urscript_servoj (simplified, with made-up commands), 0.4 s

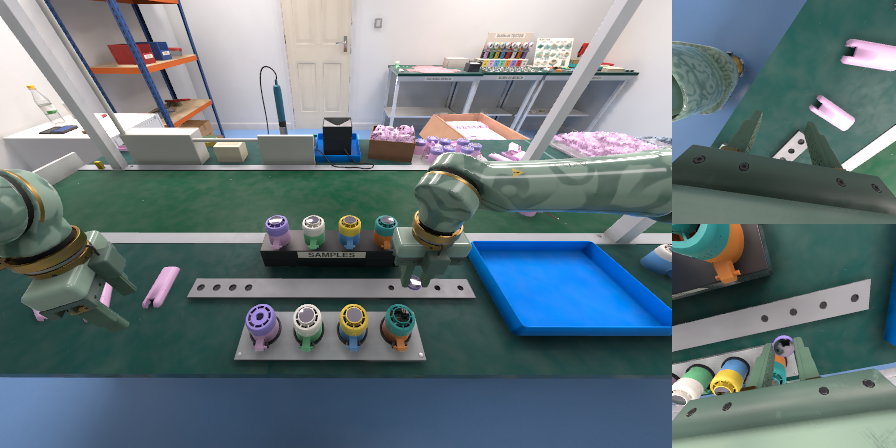R joints 121 39 -106 116 -112 94 -134, 482 -153 84, -1 0 -100, 0 -100 0, 28. L joints 76 80 -53 129 132 -122 -156, 418 358 104, 0 0 -100, 91 42 0, 60. Torso joints 168. Base. Head 0 42. Camera 231 0 456, 74 0 -67, 0 -100 0
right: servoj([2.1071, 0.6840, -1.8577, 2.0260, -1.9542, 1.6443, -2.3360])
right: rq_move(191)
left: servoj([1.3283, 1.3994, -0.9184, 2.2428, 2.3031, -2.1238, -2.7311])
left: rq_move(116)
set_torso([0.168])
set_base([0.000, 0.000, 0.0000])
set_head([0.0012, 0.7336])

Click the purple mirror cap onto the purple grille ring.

right: servoj([2.0756, 0.3786, -1.7673, 1.9461, -1.9323, 1.6669, -2.1151])
right: rq_move(255)
left: servoj([1.3274, 1.4005, -0.9178, 2.2423, 2.3021, -2.1213, -2.7339])
set_base([0.000, 0.000, 0.0004])
set_head([0.0026, 0.7335])
